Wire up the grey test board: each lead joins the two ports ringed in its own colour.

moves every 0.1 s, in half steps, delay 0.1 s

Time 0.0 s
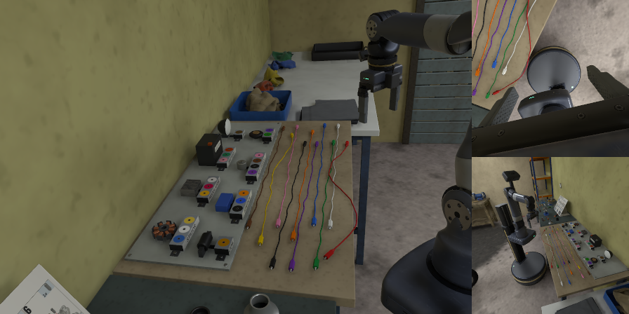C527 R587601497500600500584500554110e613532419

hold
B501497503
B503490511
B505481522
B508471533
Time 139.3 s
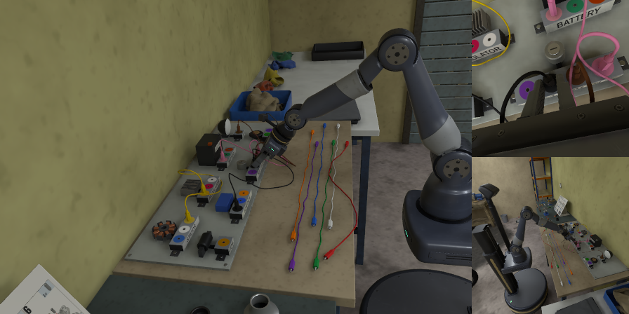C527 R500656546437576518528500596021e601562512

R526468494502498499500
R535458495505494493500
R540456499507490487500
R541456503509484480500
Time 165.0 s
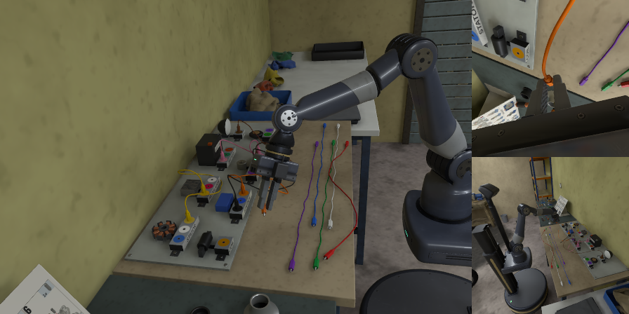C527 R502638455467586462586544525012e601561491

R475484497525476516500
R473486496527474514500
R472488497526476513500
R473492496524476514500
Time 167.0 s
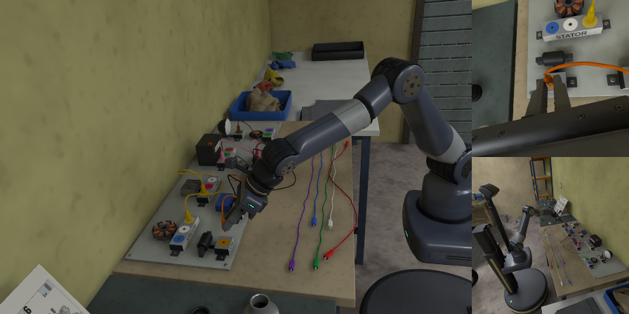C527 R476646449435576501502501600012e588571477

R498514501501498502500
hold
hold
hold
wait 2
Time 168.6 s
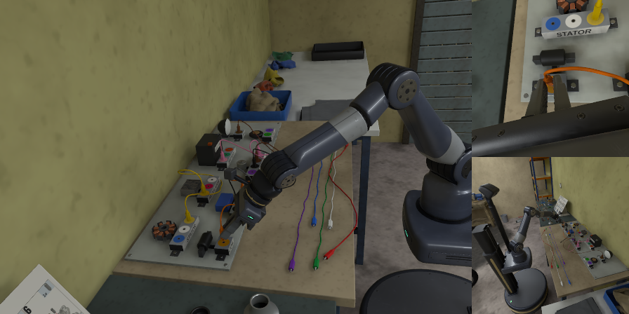C527 R475652449435576501501499600012e585574476

R501508502
R500506503
R501510502
R501514502
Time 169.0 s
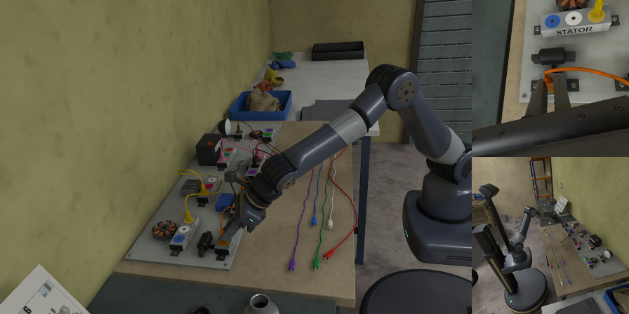C527 R475653449434575501501499600012e585574476

R501522502
R501528502
R501530502
R501526502
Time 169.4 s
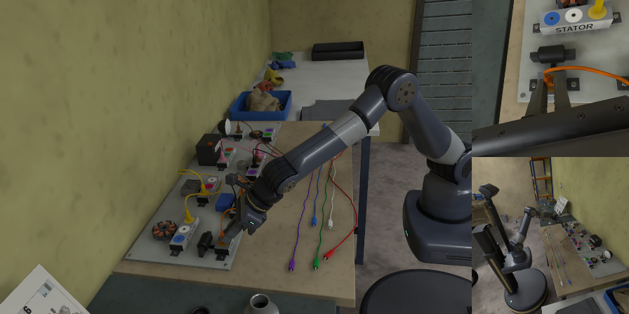C527 R475655449433575501501499600012e584575476

hold
hold
hold
R501510502
R501496502
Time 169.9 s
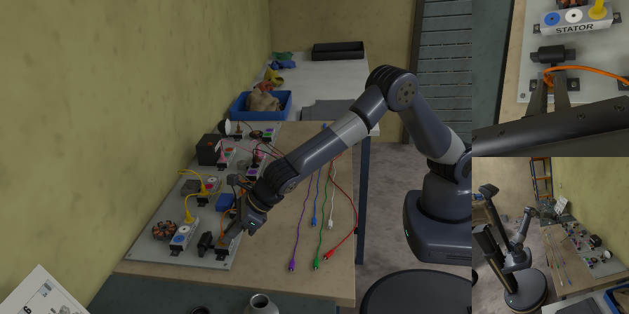C527 R475655449433574501501500600012e585575476

R501494502
hold
hold
R501494502500500500510
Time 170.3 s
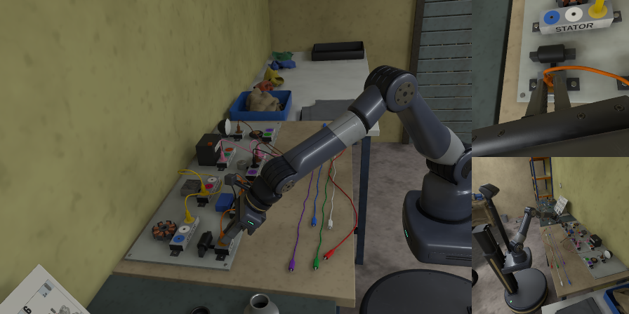C527 R475655449435576501501499600012e584575476

R501494502500500500509
hold
hold
R507494502
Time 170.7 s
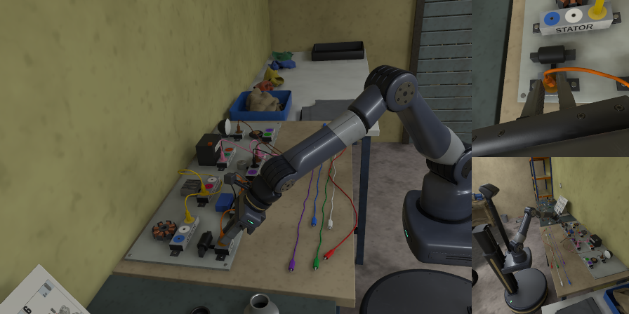C527 R475655449435576501501499600021e584575476

R514484502
R520476499497502500500
R523474500495504497500
R524474501489510493500
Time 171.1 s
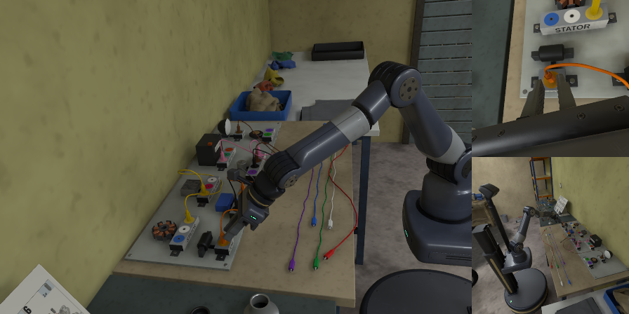C527 R478651449436577501502501600021e588572477

R526472500483518488500
R526472497479522483500
R524472498476522483500
R524472498475522482500
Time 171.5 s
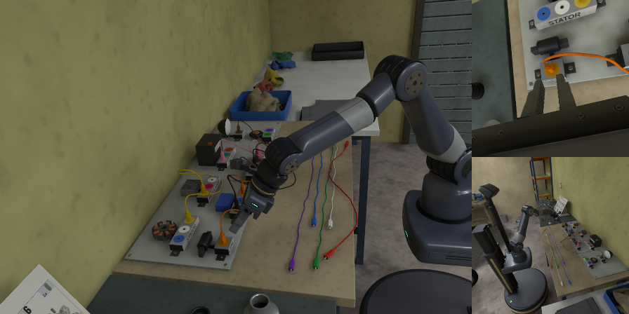C527 R483645449444583498518515597021e591569478

R524472498475524482500
R526474497476524483500
R527474499476524483500
R527474499475524482500
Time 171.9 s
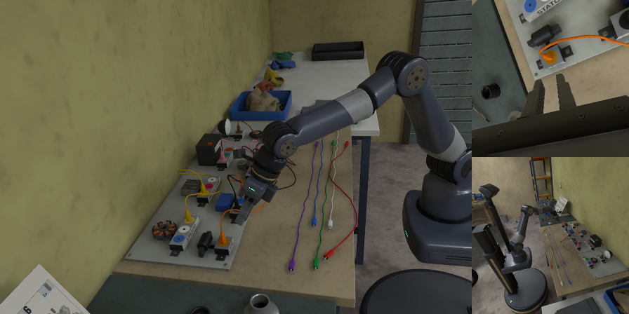C527 R489640448455589491538528588021e592567480

R527478499475522482500
R529482497476522483500
R532484498476524483500
R534492498477524480500
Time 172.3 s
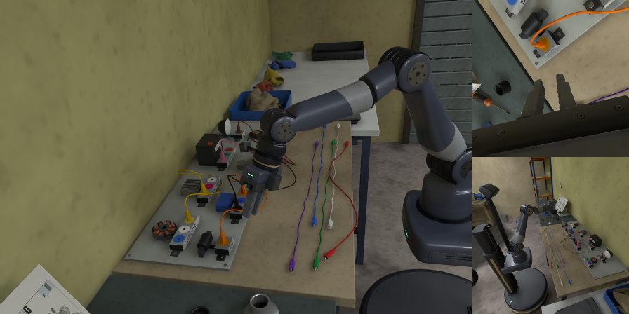C527 R494636447464592482556537574021e594566483

R534498498475524482500
R533502499476522483500
R533504499475522482500
R530508499475522482500
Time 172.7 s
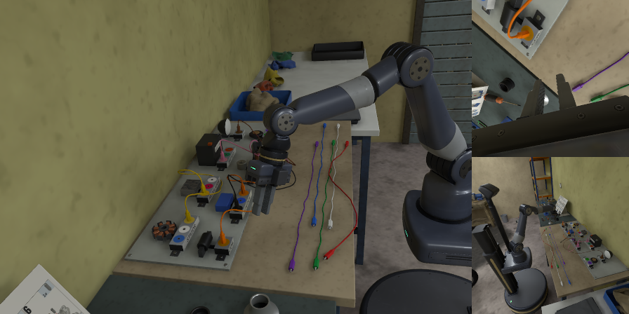C527 R501636446473592470573539555021e596564485

R530510499476524483500
R530512499476524483500
R527514499475522482500
R526516500475524482500
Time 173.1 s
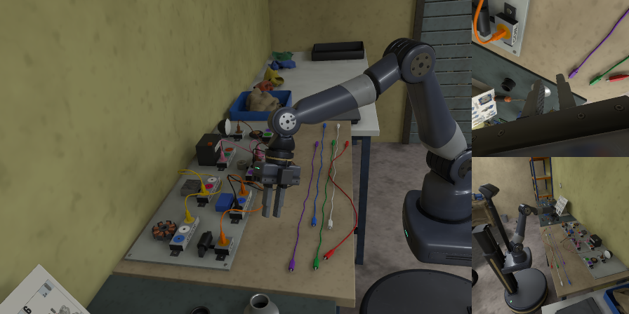C527 R507639446479588458586537534021e598562488

R526516497475524482500
R525516496476522483500
R523518497476522483500
R522520495475524482500
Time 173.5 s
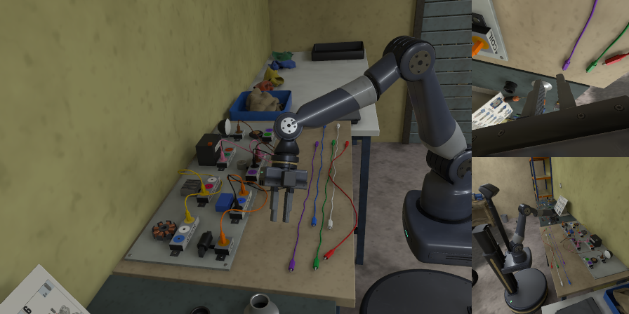C527 R512643445482582446595529512021e599562490

R521522494475524482500
R519524492476524483500
R518524491476524483500
R514524489478522482500
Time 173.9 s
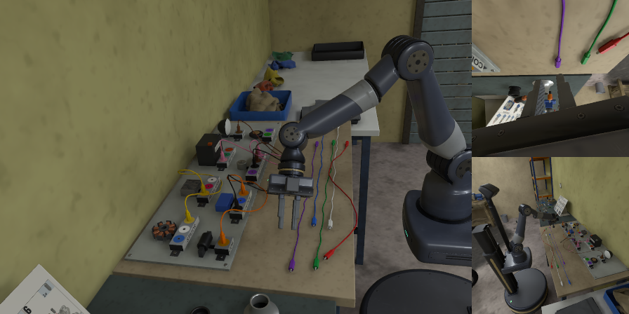C527 R516649443482573435598516490021e598562491

R512526490477522480500
R510524490479520486500
R510524490484514490500
R507518492492508493500
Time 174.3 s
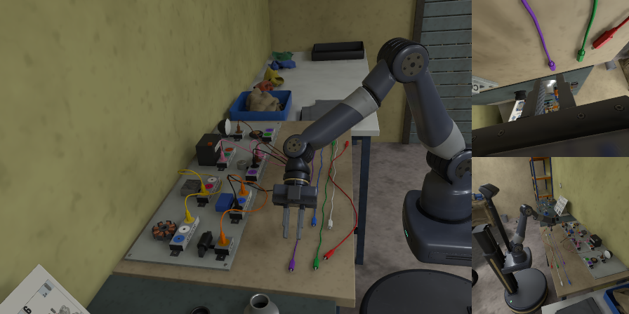C527 R518654440480565427597502475021e596564492

R505506496
hold
R502498503498500501500
hold
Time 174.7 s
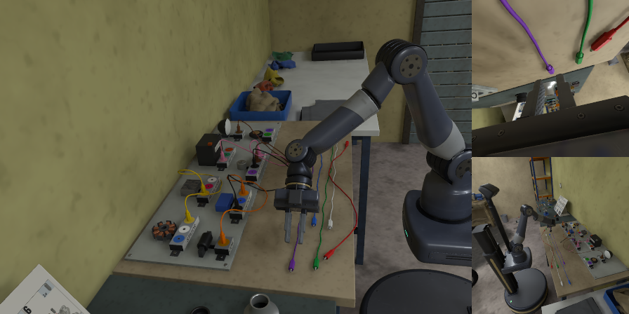C527 R519655439479564426596500473021e595564491

R501498502
R501500494
R497504484
R494508477
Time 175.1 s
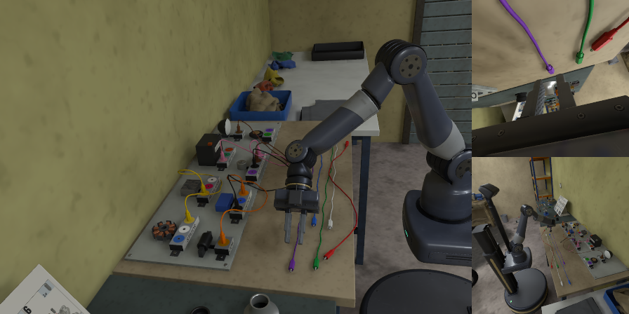C527 R518656438479564426596500473021e594564491

R492512471
R492514471
R493516472
R495520478
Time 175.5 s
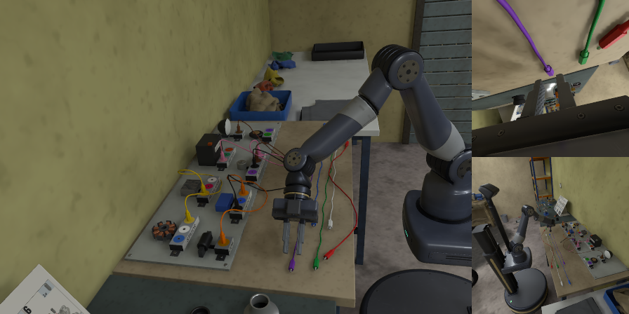C527 R516659431480564426596500473021e591567487

R496520485500500500500
R499516493
R502508499
R503502500
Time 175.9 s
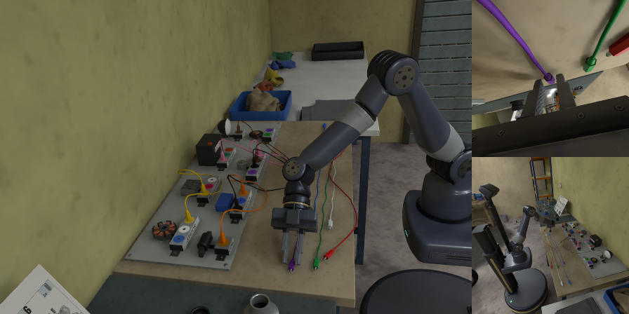C527 R516663429480564426596500474021e589569486

hold
hold
R501498502500500500479
hold
hold
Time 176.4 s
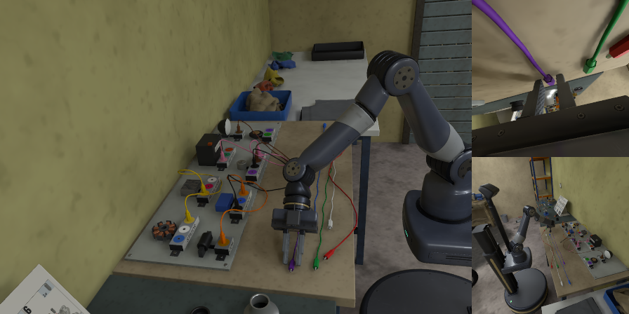C527 R516663429480565426596500473013e589569486

hold
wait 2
R502482506
R500464510501498502500
R498444517509492505500
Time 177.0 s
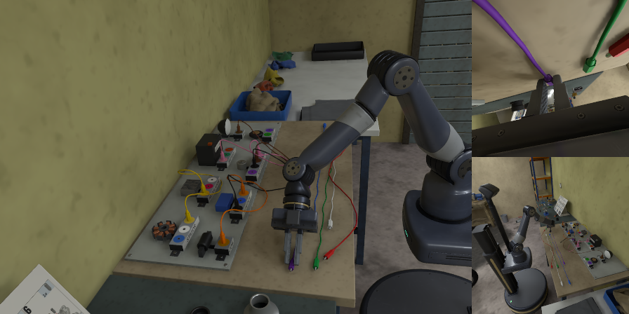C527 R516661430480565426596500474012e591567487

R498430522517486509500
R497426531521482514500
R494428541524478514500
R493438552527478514500
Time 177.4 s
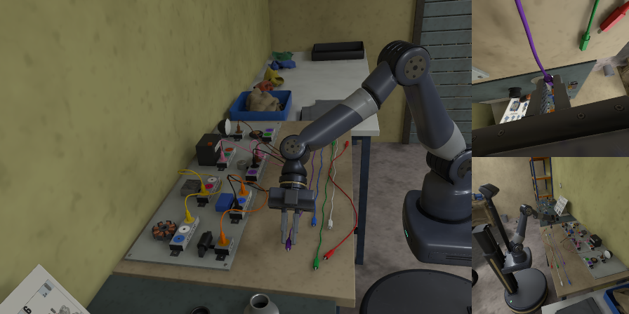C527 R515647435482572433598511485012e598563489

R493450562527478514500
R492464570525478516500
R492478573525478516500
R492486576525478516500
